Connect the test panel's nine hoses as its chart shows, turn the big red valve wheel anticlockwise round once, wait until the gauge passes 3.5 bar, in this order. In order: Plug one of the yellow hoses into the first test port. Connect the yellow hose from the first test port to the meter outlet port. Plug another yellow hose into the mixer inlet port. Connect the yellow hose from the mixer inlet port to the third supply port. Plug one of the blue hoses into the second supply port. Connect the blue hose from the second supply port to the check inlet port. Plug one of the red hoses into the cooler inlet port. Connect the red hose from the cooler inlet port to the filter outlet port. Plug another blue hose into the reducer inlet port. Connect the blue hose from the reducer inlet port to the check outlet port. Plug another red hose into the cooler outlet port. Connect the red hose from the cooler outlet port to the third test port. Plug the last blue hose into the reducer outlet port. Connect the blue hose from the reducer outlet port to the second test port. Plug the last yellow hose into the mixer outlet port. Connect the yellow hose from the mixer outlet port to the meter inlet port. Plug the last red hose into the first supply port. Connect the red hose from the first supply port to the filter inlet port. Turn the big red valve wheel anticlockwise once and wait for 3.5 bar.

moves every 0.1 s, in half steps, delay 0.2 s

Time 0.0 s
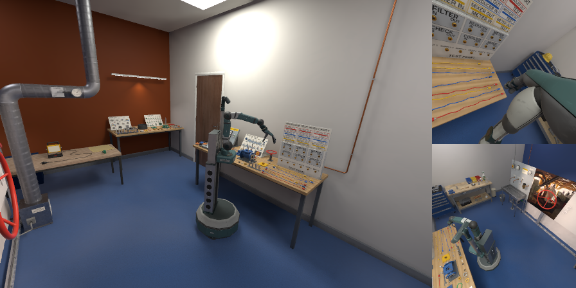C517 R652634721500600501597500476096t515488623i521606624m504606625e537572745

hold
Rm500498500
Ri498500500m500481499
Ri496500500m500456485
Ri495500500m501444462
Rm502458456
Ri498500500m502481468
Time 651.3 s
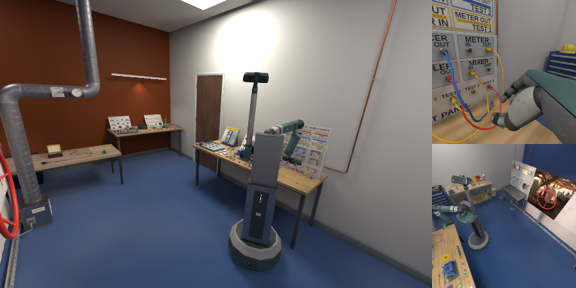C517 R736693710537570561592479468014t515527624i516567625m507543574e710577691

hold
R500500500500500500500
hold
R501502501
R504510504500498494500t500506499i500495499m500500499
R507522510500496489500t500500501i499500500m500501500
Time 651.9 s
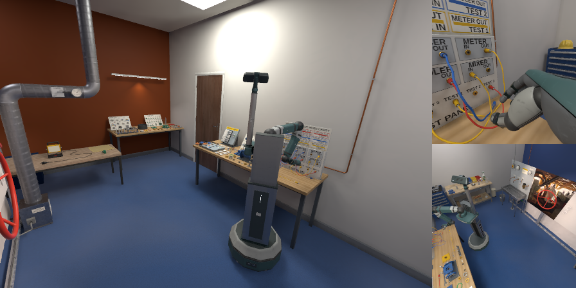C517 R735694710539566564592479466014t515527624i516567625m507543574e711582692

R512534514500494483500t501508498i501492498m500500499
R514540517500494477500t500499500i500502500m500500501
R516548521498494473500t500498500i500501501
R517552522500494472500
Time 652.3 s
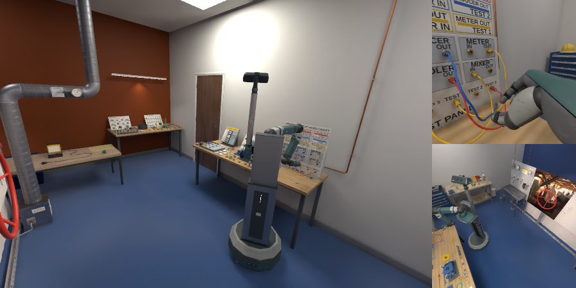C517 R737698712542563565591472468010t515529624i516565625m507544574e712590694

R519548527500494475500
R518540531498494479500
R515524534500494486500
R512510531500494494500
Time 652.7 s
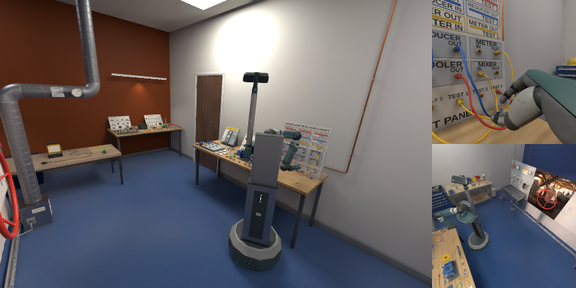C517 R741708718551554567585454473012t515528624i516566626m507543574e712609696

R509502525500496500500
R505500518500496500500
R503500508500498500500
hold
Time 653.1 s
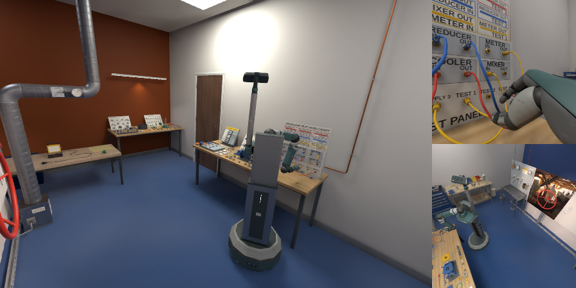C517 R744711724551551569583449476012t515528624i516566626m507543574e710614699

R500500500
hold
Rt500504501i500494500
hold
Rt500505500i500494500
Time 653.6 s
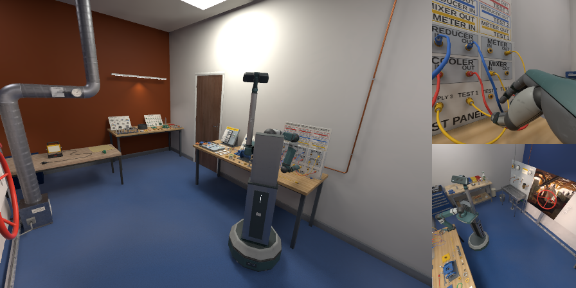C517 R745712726551551569583449477012t515528624i516566626m507543574e709614700

R499498499t500506500i501494500
Rt500506500i501494500
Rt500505500i501493500
Rt500506499i501493499
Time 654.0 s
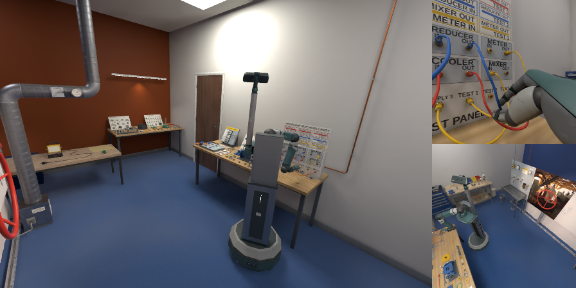C517 R744711725551551569583449477002t515534625i516558626m507543574e710614700

Rt500506500i501493499
Rt500506499i501493498
Rt499502499i500497499
Rt501513495i502485495m500500498
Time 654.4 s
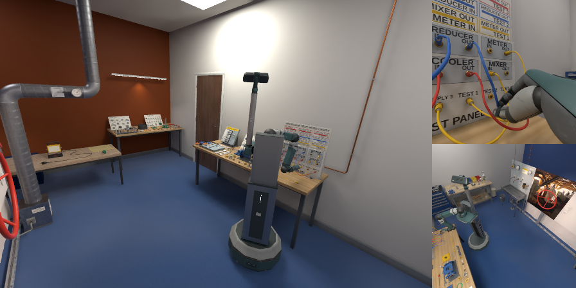C517 R744711725551551569583449477000t516538625i517554626m507543574e710614700

Rt502524490i504475489m500500497
Rt503532486i506469484m500500497
Rt503531486m500500497
Rm500500497
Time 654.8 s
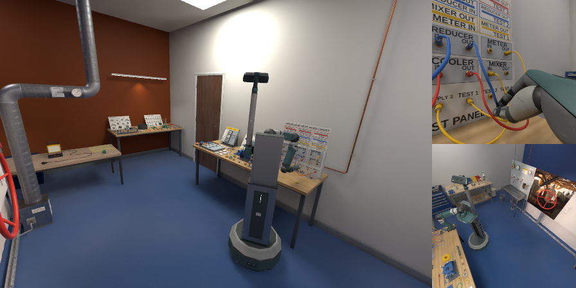C517 R744711725551551569583449477000t516538625i517551625m507543572e710614700

Rm500500497
R499498499499500501500m500500497
R499494499497500500500m500500497
R496486499494500500500m500500497
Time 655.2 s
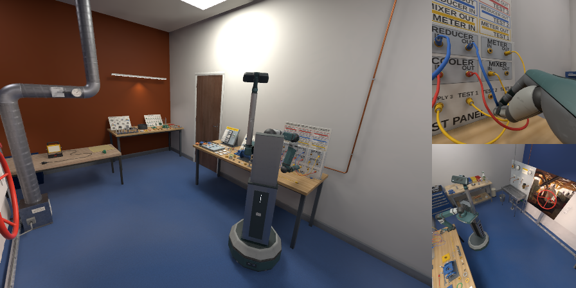C517 R744711725550552569583449477000t516539625i517550625m507543568e710614700

R493480496493500502500m500500497
R490472496489498503500m500500497
R490466496486498503500m500501498
R490458496483498506500
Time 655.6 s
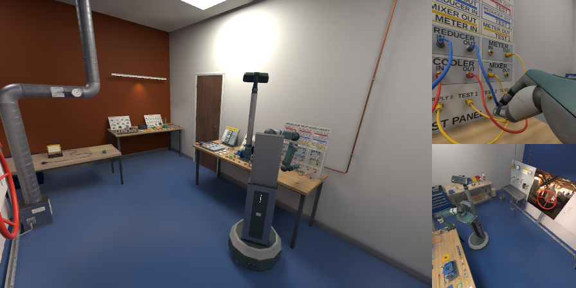C517 R743708724550555567584449480000t516539625i517550625m507544565e710610700

R490450496480496506500m500501499
R490446496477496506500
R493444496475494506500
R497442497473494508500
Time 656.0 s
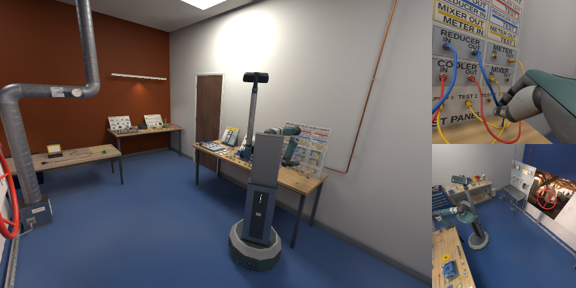C517 R741699723546566560586450489000t516539625i517550625m507545563e710596700

R500442497472494509500
R503442497472492509500
R504442496472492509500
R508446494473492510500
